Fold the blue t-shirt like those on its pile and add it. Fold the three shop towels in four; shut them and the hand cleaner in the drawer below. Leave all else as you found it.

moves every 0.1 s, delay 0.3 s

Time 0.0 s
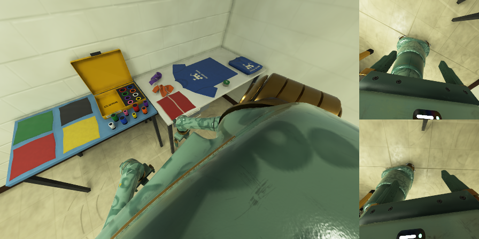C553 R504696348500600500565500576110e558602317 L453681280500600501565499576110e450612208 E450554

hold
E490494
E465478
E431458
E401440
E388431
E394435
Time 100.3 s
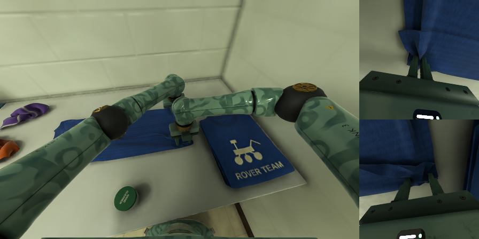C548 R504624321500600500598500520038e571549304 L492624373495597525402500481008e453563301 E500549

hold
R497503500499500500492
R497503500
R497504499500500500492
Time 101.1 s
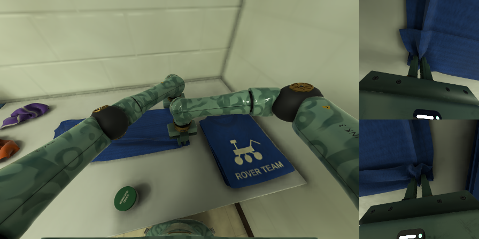C548 R502624321500600501598500520012e569549304 L492624373495597525402500481008e453563301 E500549

hold
R498504499
R497503499
R497503499
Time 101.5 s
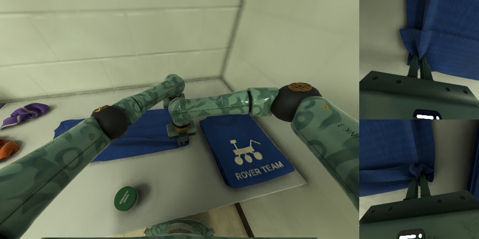C548 R501624321500600501598500520008e568549304 L492624373495597525402500481008e453563301 E500549

hold
hold
hold
hold
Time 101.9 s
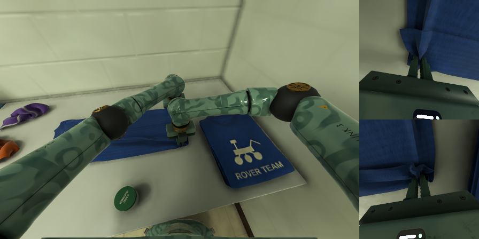C548 R501624321500600501598499520008e568549305 L492624373495597525402500481008e453563301 E500549

hold
R498499499 L497499499
R498493499499500500500 L496494499
R497486499 L496487499500499500500
R496479499499500501500 L496480498
R493477498 L494478497
R490478498 L489479498499500500500
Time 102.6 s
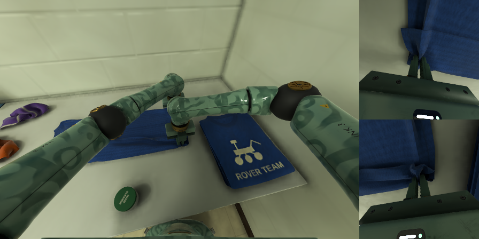C549 R500621320500600500598500520008e568547304 L491621372495597524402500480007e450562301 E500549

R487480497 L488480497
R487480497 L487479497
R487480497 L487480497
R488481497 L488481497
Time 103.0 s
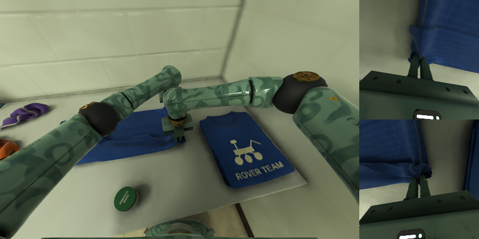C549 R496612319500600499598501520008e565541305 L488612371495597524402500480007e444560302 E500549

R490484497 L490485497
R492488498 L492488498
R496493499 L496493498
hold
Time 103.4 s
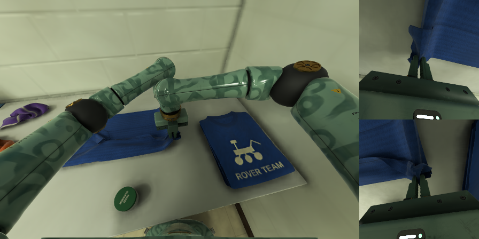C549 R491605318500600499598500520008e561536305 L483605370495597524402500480007e438559303 E500549

R500500499
L500500500
hold
hold
hold
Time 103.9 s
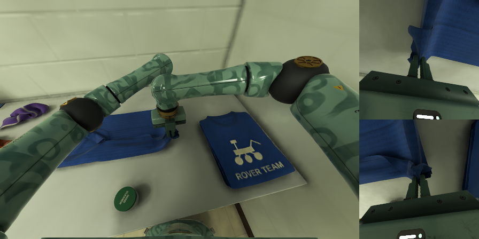C549 R490603318500600499598501520008e560535305 L481603370495597524402500480007e436558303 E500549

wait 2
B499503500
B498508500
B497514500
B496521500
B495528500
B494533500
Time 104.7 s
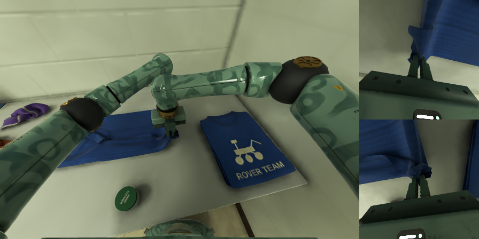C549 R490603318499600499598501520008e559535305 L481603370495597524402500480007e435558303 E500549

B492538500
B491543500
B490549499
B490552500
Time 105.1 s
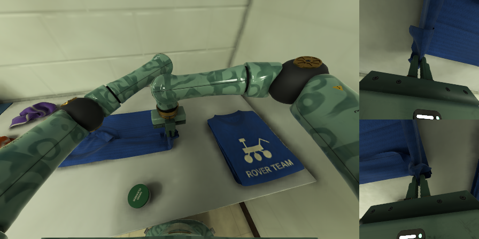C549 R490603318500600499598501520008e558535304 L482603370495597524402500480007e434558302 E500549

B489556500
B488558500
B488559500
B487561500
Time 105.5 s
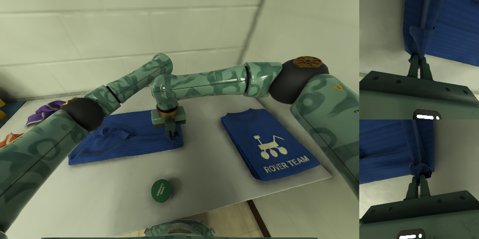C549 R490603318500600499598501520008e557535304 L481603370495597524402500480007e433558302 E500549

B487561500
B488560500
B488559500
B488558499
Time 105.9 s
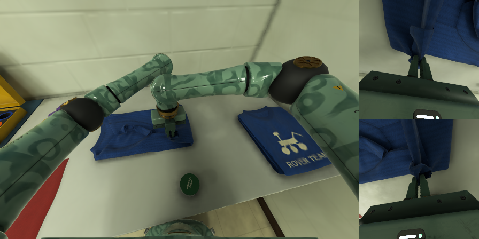C549 R490603318500600499598501520008e557535304 L482603370495597524402500480007e433558302 E500549

B489556500
B490553500
B490549500
B491544500
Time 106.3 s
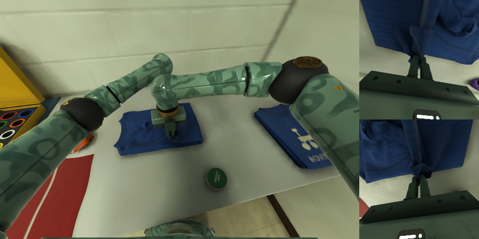C548 R490603318500600499598500520008e558535305 L482603370495597524402500480007e434558302 E500549

B492539500
B493534500
B494528500
B495523500
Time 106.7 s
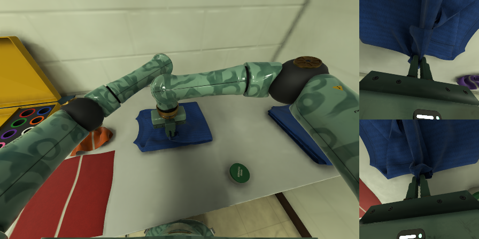C548 R490603318500600499598500520008e558535305 L482603370495597524402500480007e435558303 E500549

B497516500
B498509500
hold
hold
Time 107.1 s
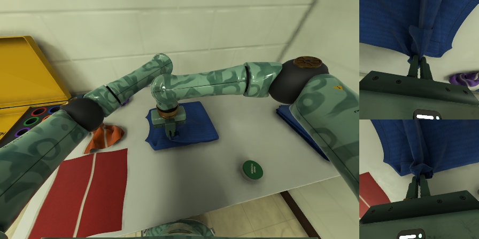C548 R490603318500600499598500520008e560535305 L482603370495597524402500480007e436558303 E500549

hold
hold
hold
hold
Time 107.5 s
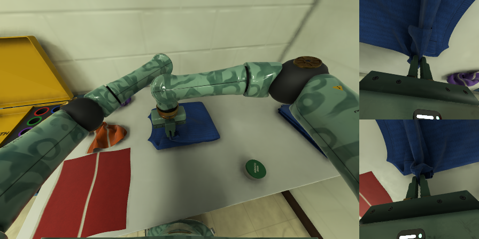C549 R490603318500600499598501520008e560535305 L481603370495597524402500480007e436558303 E500549

hold
hold
R499501499500500499500 L499501499501500498500
R498503499501500497500 L498503499501500496500
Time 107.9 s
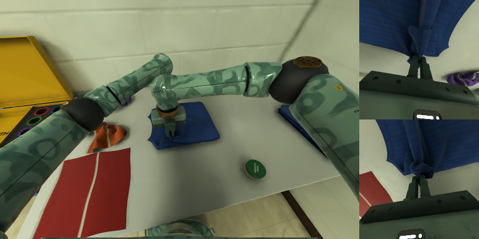C549 R490603318500600499598501520008e560535305 L482603370495597524402500480007e436558303 E500549

R496506499501500495500 L496506499501500493500
R495507499502500494500 L495508498502500491500
R495508498502500494500 L495509498502500491500
R495508498502500494500 L495508498502500491500
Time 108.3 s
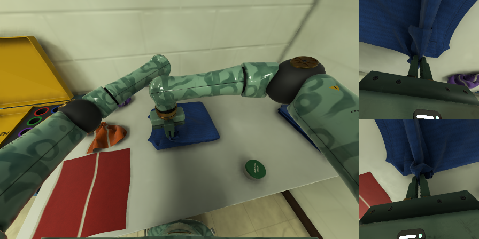C549 R489605318503600500598497520008e557535305 L481605370500597525402506480007e433560302 E500549

R496508498502500493500 L495508499502500490500
R495508498502500493500 L494509498502500490500
R495509498502500493500 L495509498502500490500
R495510498501500494500 L496509498502500490500
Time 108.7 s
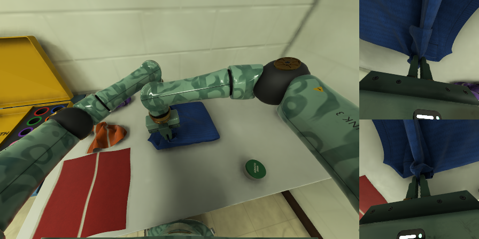C549 R487608318513599502597487519008e549535304 L479608370513595528404519480007e425565299 E500549

R496511499501500494500 L496511499502500490500
R496513499502499494500 L496513499503500490500
R496514499502500494500 L496514499503500490500
R496514498502500494500 L496514498502500491500
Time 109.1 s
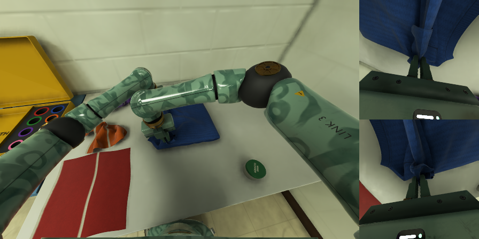C549 R486613317522597504596478519007e541537303 L477613369526592530408533481007e418571295 E500549

R497511499501500495500 L497510499502500492500
R498508499501500496500 L498507499501500494500
L499504499
R500501499
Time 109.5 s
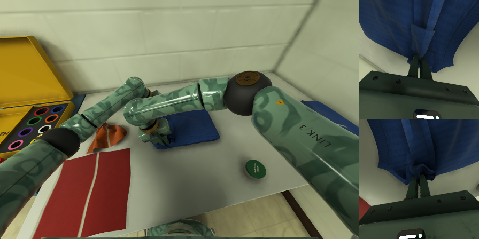C549 R484619317530595506593469519008e534541301 L475618369538586533413545482007e414577291 E500549

hold
hold
hold
hold
hold
